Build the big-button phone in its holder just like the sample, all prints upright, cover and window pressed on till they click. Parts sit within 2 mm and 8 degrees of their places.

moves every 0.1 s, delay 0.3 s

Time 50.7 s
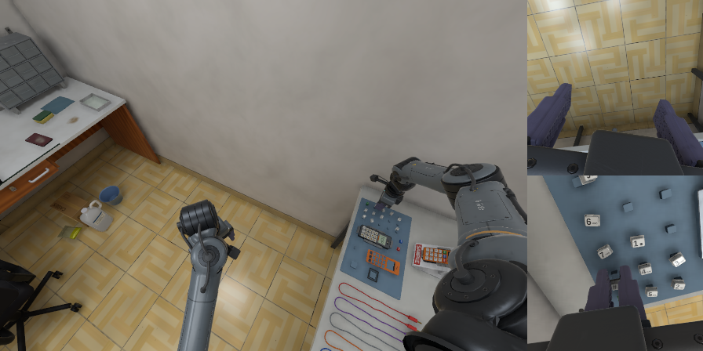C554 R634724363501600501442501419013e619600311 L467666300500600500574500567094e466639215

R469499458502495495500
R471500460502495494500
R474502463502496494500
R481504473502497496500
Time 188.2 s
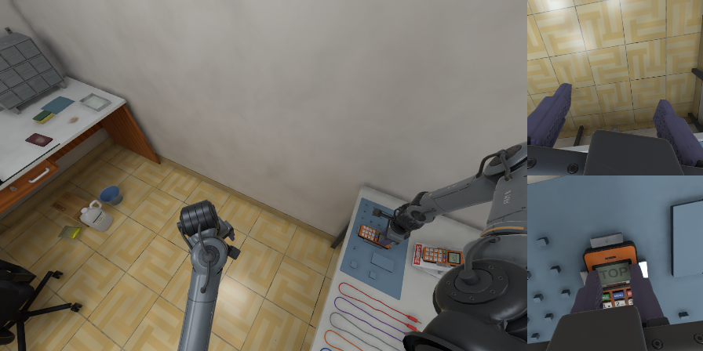C554 R629726327500600500453500412033e628582309 L467666299500600500574500567094e466639215

R476468514
R477471512
R483479508
R490488505
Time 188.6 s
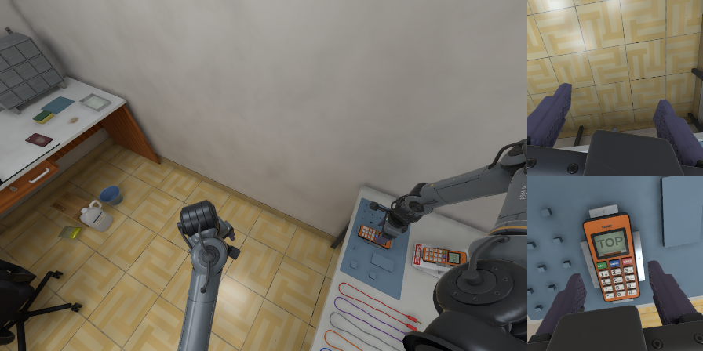C554 R622716331500600500453500412073e630575308 L467666299500600500574500567094e466639215

R496495503
hold
R500500500
hold
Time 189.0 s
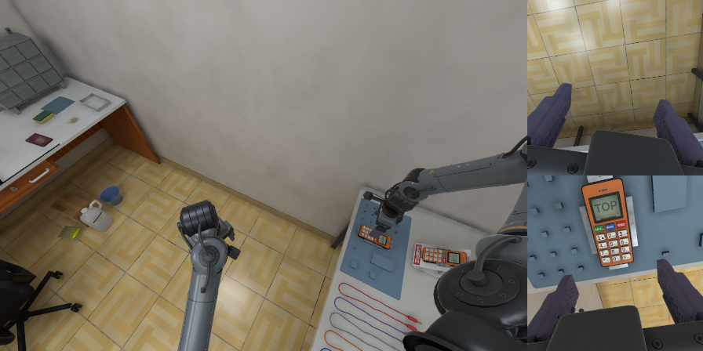C554 R614706335501600500453500412090e631569307 L467666299500600500574500567094e466639215

hold
hold
hold
hold
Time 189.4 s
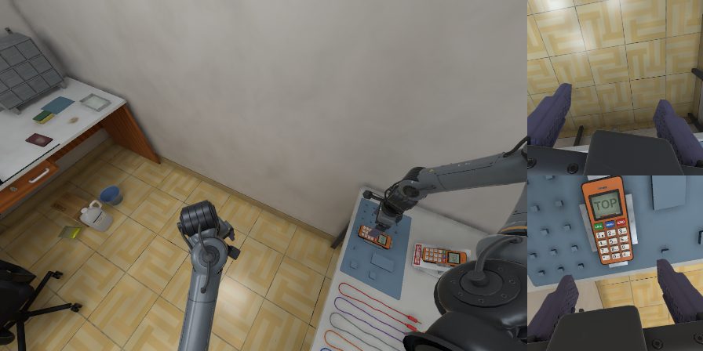C554 R614706335500600500453500412090e631569307 L467666299500600500574500567094e466639215

hold
hold
hold
hold
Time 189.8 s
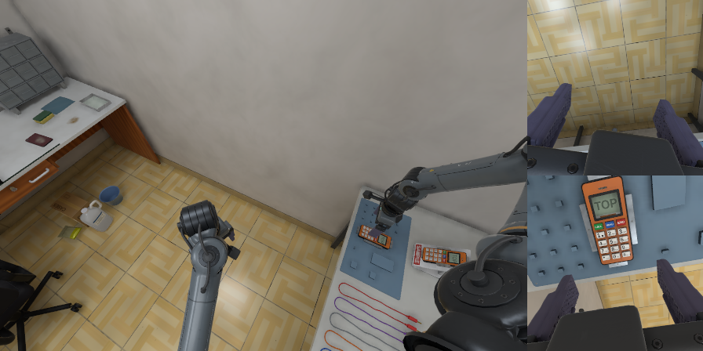C554 R614706335500600500453500412090e631569307 L467666299500600500574500567094e466639215

done
